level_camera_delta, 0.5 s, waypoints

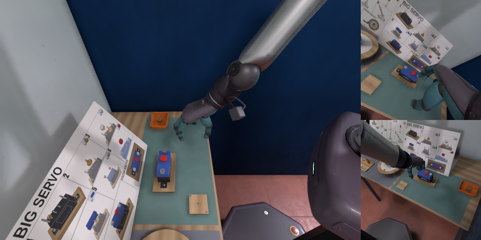R 33 408 358, 0 100 0, -100 0 1, 63, tips 15 8 125, 24 86 126, 6 86 126, -9 41 66, -21 39 59. Base. Camera 616, -2 69 73, 100 3 0

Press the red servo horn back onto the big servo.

done
